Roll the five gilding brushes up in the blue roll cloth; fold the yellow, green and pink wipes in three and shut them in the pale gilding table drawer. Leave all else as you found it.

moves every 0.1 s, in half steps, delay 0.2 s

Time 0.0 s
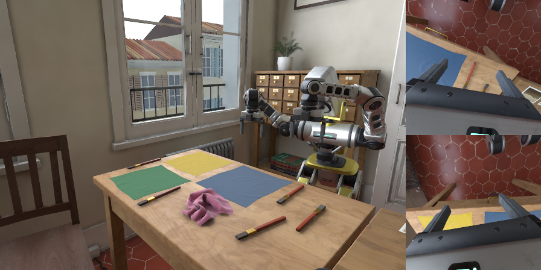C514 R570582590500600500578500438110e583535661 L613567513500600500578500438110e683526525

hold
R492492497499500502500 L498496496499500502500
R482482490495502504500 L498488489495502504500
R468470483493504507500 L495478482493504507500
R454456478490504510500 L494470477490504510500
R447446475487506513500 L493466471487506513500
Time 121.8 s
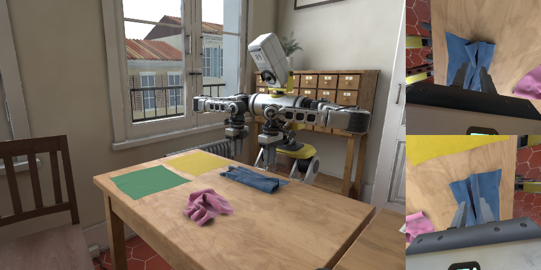C514 R542591533500600500574500567027e501539593 L572591501500600500426500433024e640541475

R473530532500506500497 L516536509500500500493
R471532536500506500500 L515538510
R471532536500506500497e483510542 L513538509500500500493
R474536531500506500500e488508535 L513538506
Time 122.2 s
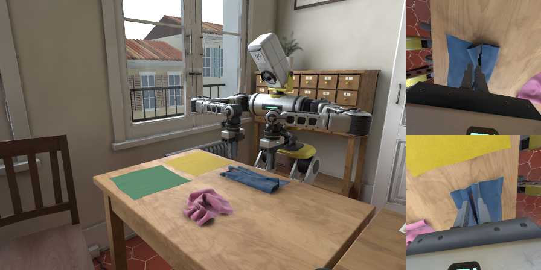C514 R537596540500600500576500565020e497542601 L575597502500600500426500433007e642544475

R480540522 L511538505e510510500
R489548512 L508538506
R497550505 L505538503
R499544502 L502534501
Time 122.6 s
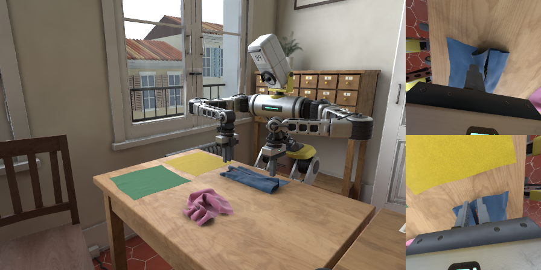C514 R532605545500600500578500562017e495546607 L577606504500600500426500433000e644547475

R500530500 L500522500
R500514500
hold
L500500500
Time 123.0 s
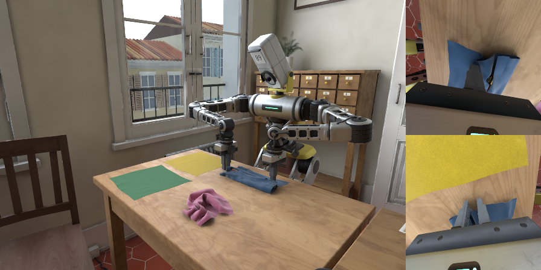C514 R532613546500600500578500562017e495549607 L578612504500600500426500433000e644549476

hold
R501500498
R503500495
R508500491 L500502500
R513500485
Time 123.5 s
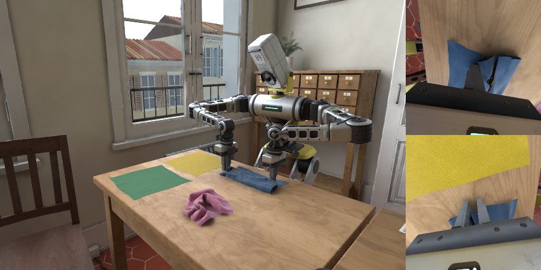C514 R532613545500600500578500562017e495549606 L578612504500600500426500433000e644549475

R515500481 L500504500
R516500480 L500504500
R516500480 L500504500
R515500479 L500504500
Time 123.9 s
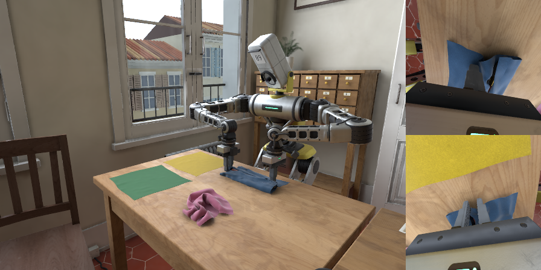C514 R535613541500600500578500562018e497550602 L578613504500600500426500433000e644550476

R516500480 L500504500
R516500480 L500504500
R515500481
R511500484 L500504500
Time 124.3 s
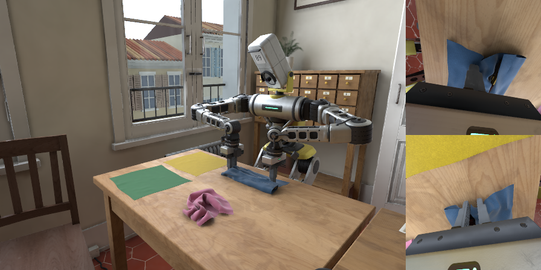C514 R539613537500600500578500562018e499550597 L578614504500600500426500433000e644550476

R508500488
hold
hold
hold
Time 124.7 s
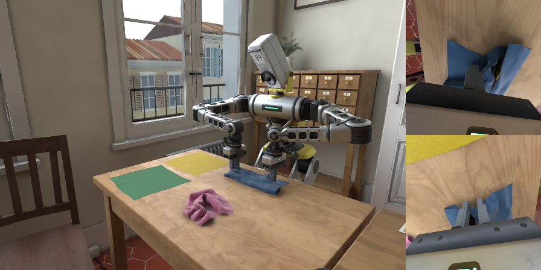C514 R541613535500600500578500562018e501551594 L578614504500600500426500433000e644550476

R498470499 L499464497
R497442498500500500507 L498426492500500500515
R494436491500498500500 L494424469
R492442483500496500509 L491444443500500500534
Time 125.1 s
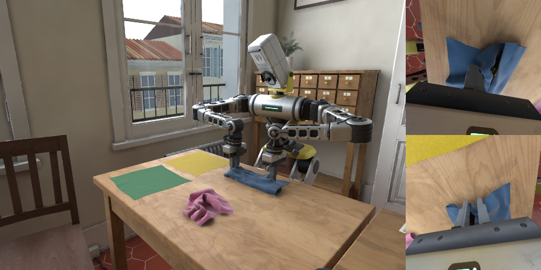C514 R540607534500600500578500562025e500548594 L578606503500600500426500433000e644547475

R490448469500492500500e508468481 L487456423
R487454462500488500500e514470476 L486462422e504492501
R491474474 L491478450e501488498
Le500490500
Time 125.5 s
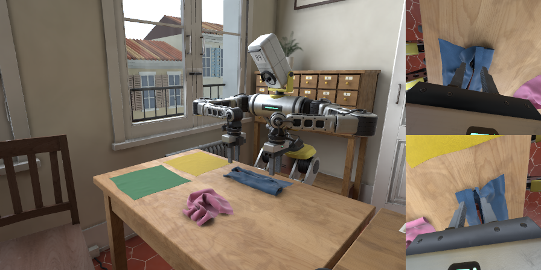C514 R538595528500600500574500567034e502541591 L575595488500600500426500433034e646543475

R500500500500500500500
L500500500
hold
hold
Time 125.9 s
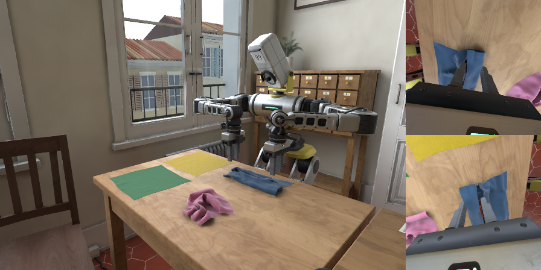C514 R538594527500600500574499568034e502541590 L575594486500600500426500433034e646542475

hold
hold
hold
hold
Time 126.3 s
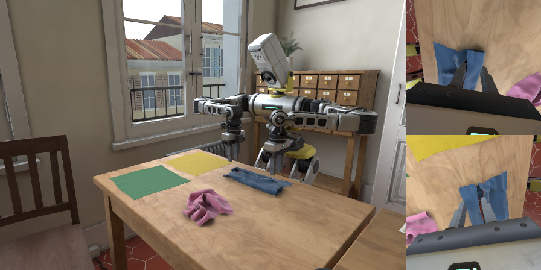C514 R538594527500600500574499568034e502541590 L575594486500600500426500433034e646542475

hold
R507508505
R516520509
R523530513
R528536516
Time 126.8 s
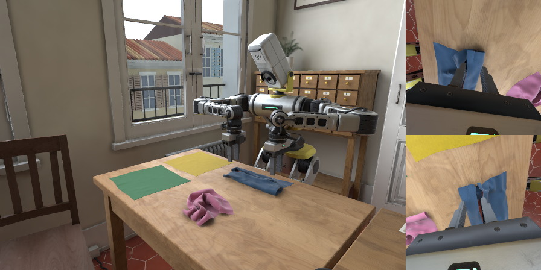C514 R539596528500600500574500567034e502542590 L575594486500600500426500433034e646542475

R529538518
R528540516
R518544510
R508548506
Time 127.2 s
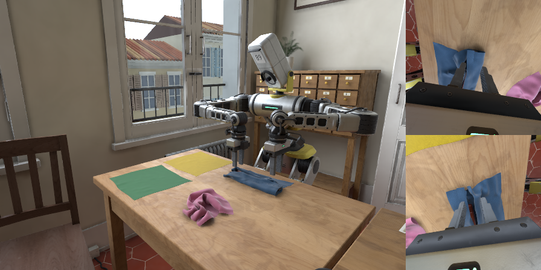C514 R545605532500600500574500567034e503546590 L575594486500600500426500433034e646542475

R503538499
R500526500
R500512500
hold
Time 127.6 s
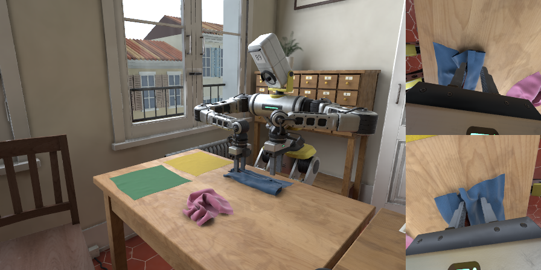C514 R546613532500600500574500567034e503551590 L575594486500600500426500433034e646542475

hold
R500502500
hold
hold
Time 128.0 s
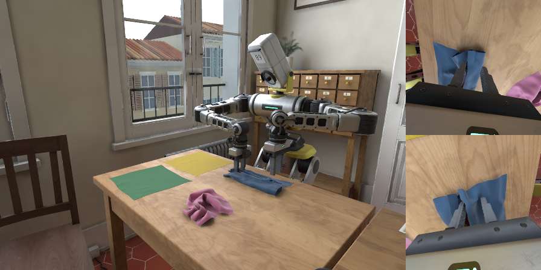C514 R546614532500600500574500567034e503551590 L575594486500600500426500433034e646542475

R500504500
R500506500
hold
R502504501500500500509
R505504506
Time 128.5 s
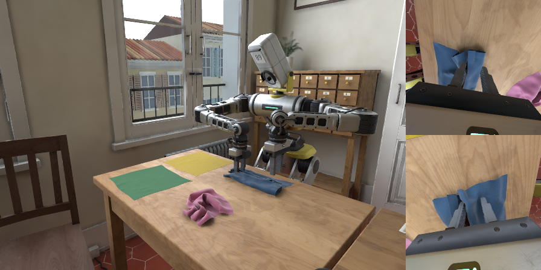C514 R546614532500600500574500567034e503551590 L575594486500600500426500433034e646542475

R509504508500500500515
R509504508
R507504507503500499507
R507504507
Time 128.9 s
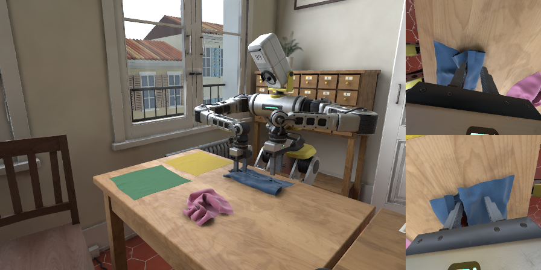C514 R548614533500600500574500567050e503551590 L575594486500600500426500433034e646542475

R507504507501500498508
R509504508
R507504507500500500507e501496498
R507504507e497492501
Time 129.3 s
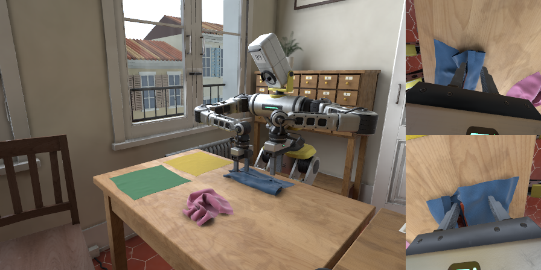C514 R549614535500600500574500567065e503552590 L575594486500600500426500433034e646542475

R507504507501500498508
R507504507
R507504507500500500507
R507504507
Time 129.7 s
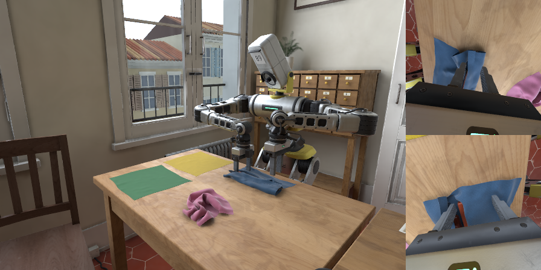C514 R551614536500600500574500567080e503551590 L575594486500600500426500433034e646542475

R505504506503500499508
R505504506
R504504505
hold
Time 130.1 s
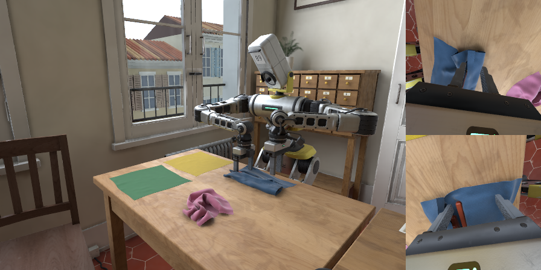C514 R552614537500600500574500567095e503551589 L575594486500600500426500433034e646542475

hold
hold
hold
hold
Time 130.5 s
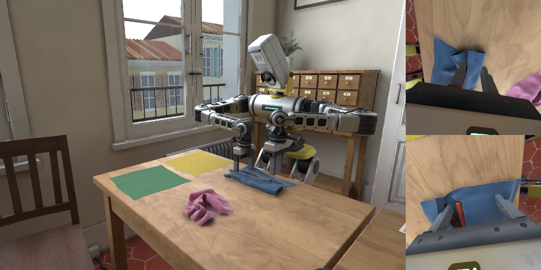C514 R552614537500600500574500567095e503551590 L575594486500600500426500433034e646542475

hold
hold
hold
hold
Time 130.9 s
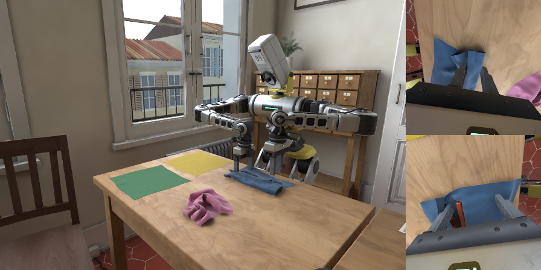C514 R552614537500600500574500567095e503551590 L575594486500600500426500433034e646542475

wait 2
R505504506500500500508
R509504508500500500515
R507504507
R504504505
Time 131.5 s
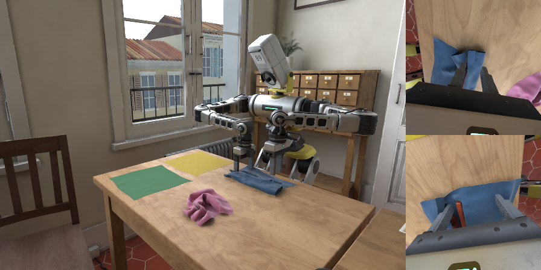C514 R553614538500600500574500567109e503551590 L575594486500600500426500433034e646542475

R502504504
hold
hold
hold
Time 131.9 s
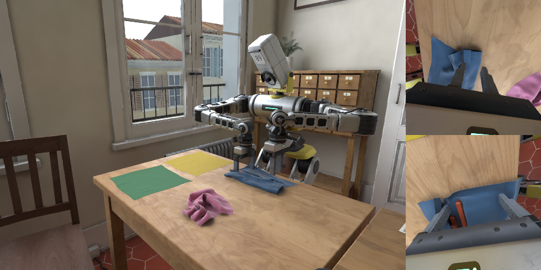C514 R553614538500600500574500567109e503551590 L575594486500600500426500433034e646542475

hold
R501496503 L507506507500500500494
R501486503501498498497 L514514515500500500483
R498472499 L522520525
R497468498500500500490 L526522530500500500491e519500501
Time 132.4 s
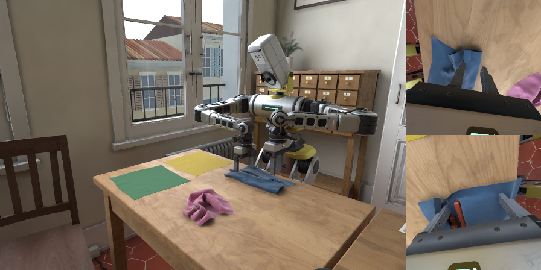C514 R553613539500600500574500567108e503550590 L576595488500600500426500433018e647543475

R488474492500504500463 L529524532
R479484488500508500460 L527526531500500500494
R472492484500510500460 L523530526
R472496484500510500461 L518532520
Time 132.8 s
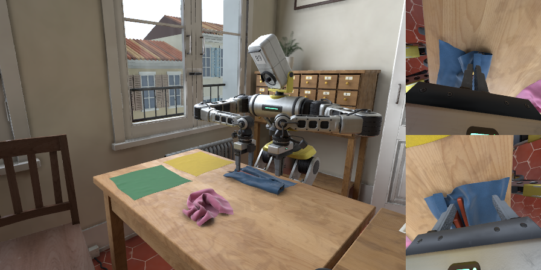C514 R552607537501600500575499566057e502548590 L581600494500600500426499433000e652544476

R482502490 L509530511
R493508495 L502524504
R498508499 L500514500
L500504500
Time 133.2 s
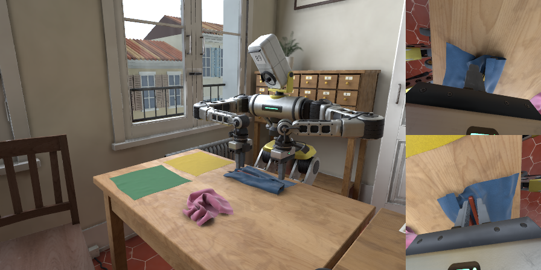C514 R547607535501600500578499562017e502548591 L585607498500600500426500433000e653547476

hold
hold
R497502498 L500502500
R496504495 L500506500
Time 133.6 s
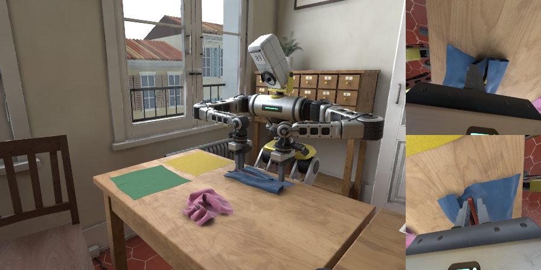C514 R547608535501600500578499562017e502548591 L585608498500600500426500433000e653547476

R495506494499500502500 L500510500
R495506494 L500512500
R495508497 L500512500
R497508498 L500512500500498500500
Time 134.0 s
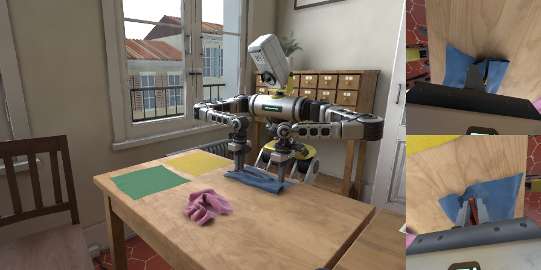C514 R546609534500600500578500562017e502548591 L585609498500600500426500433000e653548476

R498510499 L500512500
R500512500 L500512500
R500512500 L500512500
R500512500 L500510500
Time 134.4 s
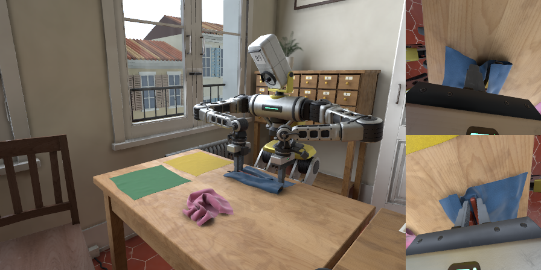C514 R545611533500600500578500562017e502550591 L585612498500600500426500432000e653549476

R500510500 L500508500
R501506498 L500506500
hold
R500502500
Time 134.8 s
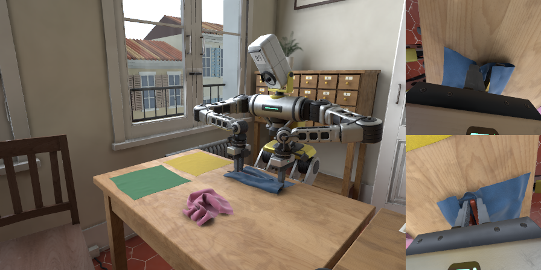C514 R545613533500600500578500562017e502551591 L585614498500600500426500432000e653549476

hold
hold
R500500500502500501482 L500504500
L500506500
R500500500
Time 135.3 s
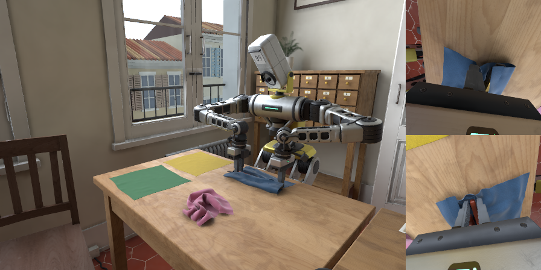C514 R545613533500600500578500562015e503551591 L585614498500600500426500432000e653549476

hold
hold
hold
hold
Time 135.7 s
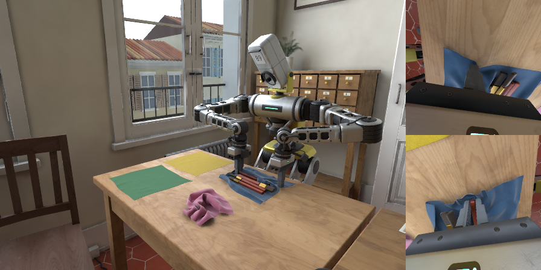C514 R546613533499600500579500562013e503551590 L584614498500600500426500432000e653549476

hold
R498500503
R494500505
R493500507
R493498510
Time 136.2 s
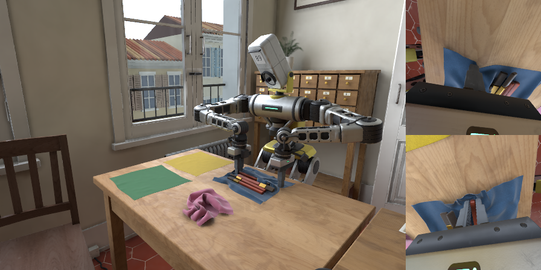C514 R545613534500600500579500562013e502551591 L584614498500600500426500432000e653549476

R493498510
R492500509
R492500509
R492500509
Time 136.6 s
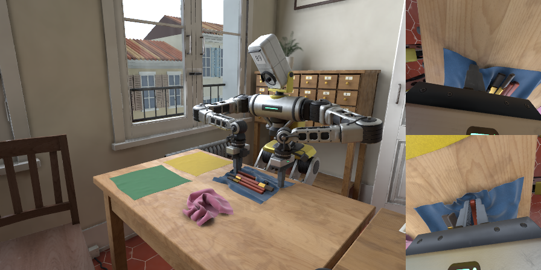C514 R544613536500600500579500562013e501550593 L584614498500600500426499432000e653549476

R492498509
R490498510
R490500510
R490500510
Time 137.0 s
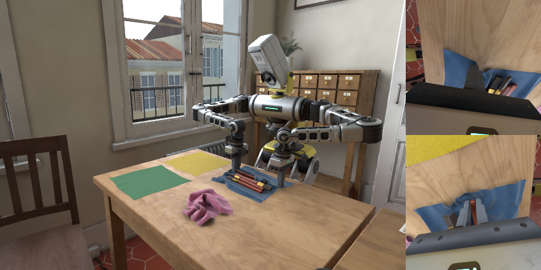C514 R542612537500600500579500562013e500550595 L584614498499600500426499432000e653549476

R489500509
hold
R499500502
hold
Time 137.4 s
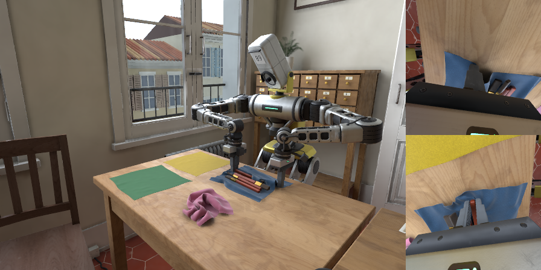C514 R540612539500600500579500562013e499550598 L584614498499600500426499432000e653549476

hold
hold
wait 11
L499468502
L488432506501500498531
